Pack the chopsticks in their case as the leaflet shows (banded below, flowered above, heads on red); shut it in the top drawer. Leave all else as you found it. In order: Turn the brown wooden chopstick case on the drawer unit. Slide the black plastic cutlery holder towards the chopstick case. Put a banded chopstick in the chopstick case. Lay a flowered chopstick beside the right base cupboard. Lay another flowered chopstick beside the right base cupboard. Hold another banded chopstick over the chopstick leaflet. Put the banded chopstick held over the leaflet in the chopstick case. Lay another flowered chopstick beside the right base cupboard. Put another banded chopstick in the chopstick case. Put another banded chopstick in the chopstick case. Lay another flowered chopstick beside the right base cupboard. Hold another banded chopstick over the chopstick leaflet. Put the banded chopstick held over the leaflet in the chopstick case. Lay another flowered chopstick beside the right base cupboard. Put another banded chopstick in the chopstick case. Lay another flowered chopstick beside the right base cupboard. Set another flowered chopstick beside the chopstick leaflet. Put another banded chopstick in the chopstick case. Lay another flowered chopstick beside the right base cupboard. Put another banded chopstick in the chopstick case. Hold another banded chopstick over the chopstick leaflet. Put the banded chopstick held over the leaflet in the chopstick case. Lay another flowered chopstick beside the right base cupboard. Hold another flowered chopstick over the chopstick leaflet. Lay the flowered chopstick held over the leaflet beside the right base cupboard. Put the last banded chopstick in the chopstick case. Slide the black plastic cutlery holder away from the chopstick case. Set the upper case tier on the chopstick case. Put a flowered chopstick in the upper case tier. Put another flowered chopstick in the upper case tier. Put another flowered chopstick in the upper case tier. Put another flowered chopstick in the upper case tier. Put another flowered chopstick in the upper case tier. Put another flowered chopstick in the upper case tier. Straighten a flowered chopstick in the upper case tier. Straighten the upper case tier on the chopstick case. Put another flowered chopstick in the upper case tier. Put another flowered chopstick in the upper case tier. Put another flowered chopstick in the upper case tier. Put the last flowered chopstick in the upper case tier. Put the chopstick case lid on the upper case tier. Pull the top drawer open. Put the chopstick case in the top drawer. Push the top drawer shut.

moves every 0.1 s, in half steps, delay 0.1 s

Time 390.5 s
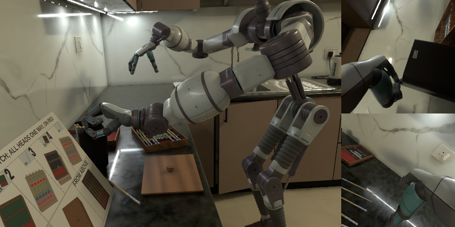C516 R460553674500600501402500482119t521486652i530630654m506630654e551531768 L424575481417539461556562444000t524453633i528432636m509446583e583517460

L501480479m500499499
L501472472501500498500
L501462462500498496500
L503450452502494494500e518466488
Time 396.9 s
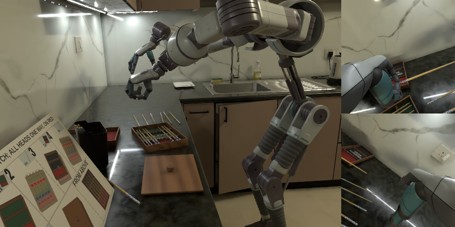C516 R460553674500600501402500482119t521486652i530630654m506630654e551530768 L457575579478596516596518523000t524453632i528433635m509445581e551488483

L462574566504498486500e437536571
L466588564503498485500e440546573
L461580563503496485500e447544575
L467582558501498487500e453548572
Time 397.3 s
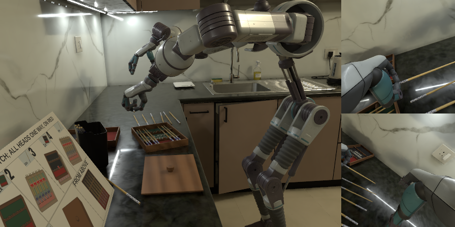C516 R460553674500600501402500482119t521486652i530630654m506630654e551531768 L450593593489598518597506525000t524453632i528433635m509445581e537496497

L481582537501498491500e469552551
L490574515e484548528
L497554501e495536511
L501536498e500524504
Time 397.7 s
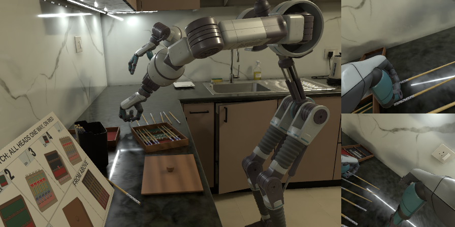C516 R460553674500600501402501482119t521486652i530630654m506630654e551531768 L446609601497598519596498527000t524453632i528433635m509445581e530506509

L501516498
L503516499
L500510500
hold
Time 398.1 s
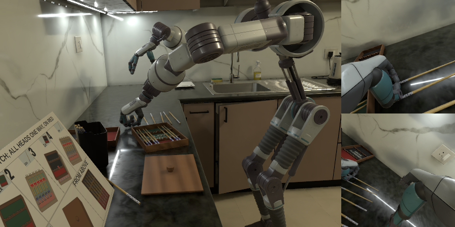C516 R460553674500600501402500482119t521486652i530630654m506630654e551531768 L446614601496598519596499527000t524453632i528433635m509445581e530510510

hold
hold
Li500502499
Lt500499500i500501500
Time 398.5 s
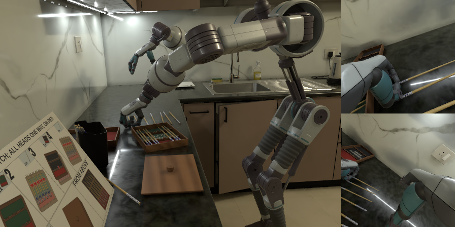C516 R460553674500600501402500482119t521486652i530630654m506630654e551531768 L446615601496598519596499527000t524453632i528433635m509445581e530510510

Lt500501500i500499500
hold
Lt500502500i500499500
Li500498500
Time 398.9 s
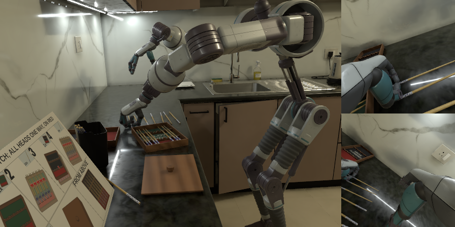C516 R460553674500600501402500482119t521486652i530630654m506630654e551531768 L446615601496598519596499527000t524453633i528432635m509445581e530510510

Lt500504500i499495500m500501504
Lt500505500i499494500m500500507
Lt500503500m500500508
Lm500500507
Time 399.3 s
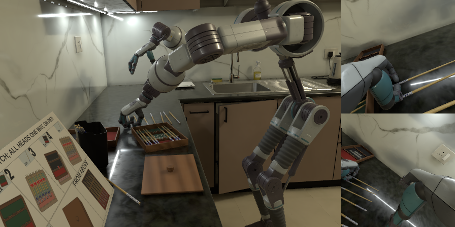C516 R460553674500600501402500482119t521486652i530630654m506630654e551531768 L446615601496598519596499527001t524458633i527427635m509446586e530510510

L500498500m500500505
L501484498
L501468498m500500502
L499450494t500500501e505464489
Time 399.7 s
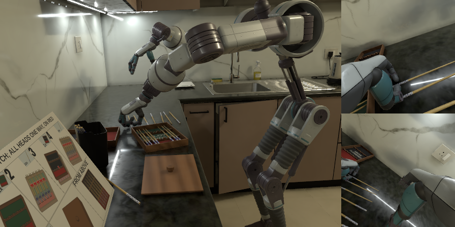C516 R460553674500600501402501482119t521486652i530630654m506630654e551531768 L446613601496598519596499527002t524458633i527425636m509446592e530510509

L499440487497502501500e507454485
L498436458491502503500e515446474
L501442429484502506500e522446462
L499442409478502507500e529446455
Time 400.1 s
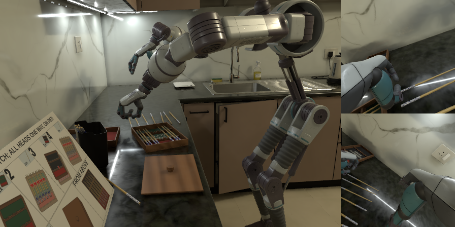C516 R460553674500600501402501482119t521486652i530630654m506630654e551530768 L446601595494599515597502526002t524458634i527425636m509446593e532501506

L500444405478504507500e531450456
L499444406477502506500e533446460
L499448406478502505500e535448461
L498446408478502505500e534448465
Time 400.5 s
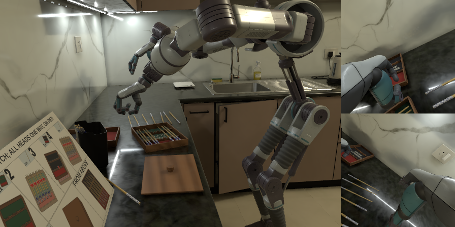C516 R460553674500600501402500482119t521486652i530630654m506630654e551531768 L445589575488599500597511523002t524458634i527425636m509446593e538491496

L500452405476500504500e534458465
L497446405476500504500e536460466
L498448403476500504500e538460467
L498450403476500504500
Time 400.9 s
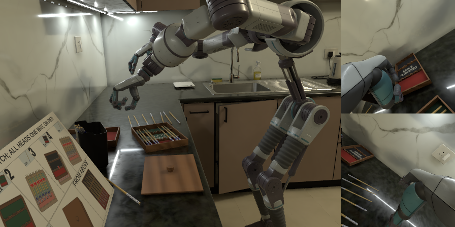C516 R460553674500600501402500482119t521486652i530630654m506630654e551531768 L445579554485598484596518520002t524458634i527425636m509446593e546481489

L499452406477500502500e543490459
L498454403478498500500
L498454401477498502500
L498456403477498502500
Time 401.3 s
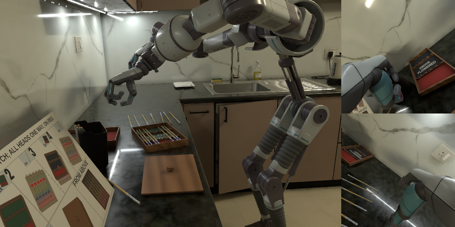C516 R460553674500600501402500482119t521486652i530630654m506630654e551530768 L444568533483594469596523517002t524458634i527425636m509446593e555477481

L498454403477498499500e538502467
L497454402477496499500
L498458401477496499500
L496454400478496500500
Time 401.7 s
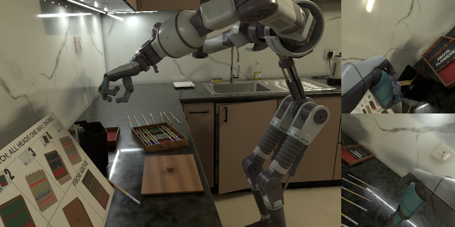C516 R460553674500600501402500482119t521486652i530630654m506630654e551531768 L444559513484587454596526515002t524458634i527425636m509446593e563477474

L498458401478496498500e532502476
L498460401478496498500e529508478
L496460400479494496500e525500483
L496460400479494496500e521488490
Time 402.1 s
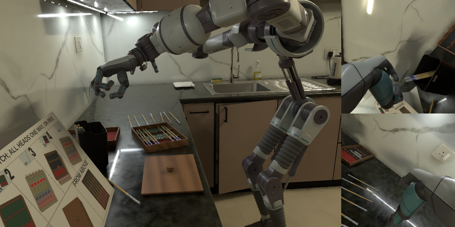C516 R460553674500600501402500482119t521486652i530630654m506630654e551531768 L443550491486579441596526513002t524458634i527425636m509446593e570477469

L497462402479494496500e517488492
L498470415482496495500e515498491
L497472431485496497500e513516487
L499482450489496498500e509520489
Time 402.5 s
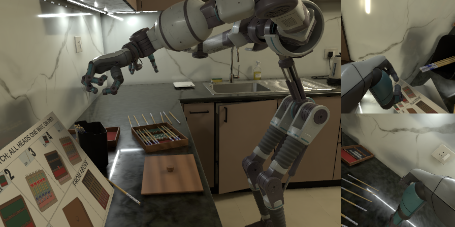C516 R460553674500600501402500482119t521486652i530630654m506630654e551531768 L443542472491571430596525513002t524458634i527425636m509446593e574475467

L500488464494498498500
L498492477496498500500
L499494487
L499498497497500501500
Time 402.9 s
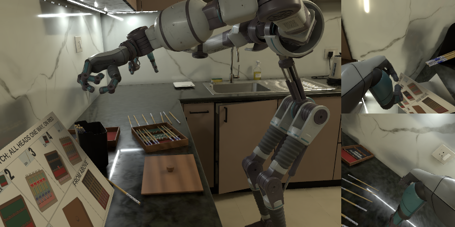C516 R460553674500600501402500482119t521486652i530630654m506630654e551531768 L442539465493568427596525514002t524458634i527425636m509446593e575477466

L501500498
hold
hold
L484520521503492492500
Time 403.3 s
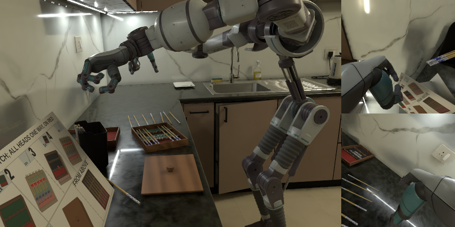C516 R460553674500600501402500482119t521486652i530630654m506630654e551531768 L443539464493567427596525514002t524458634i527425636m509446593e576478466

L468542541505484484500
L458556554508482481500e406506563
L459556552508482481500e413508565
L467544543505484484500
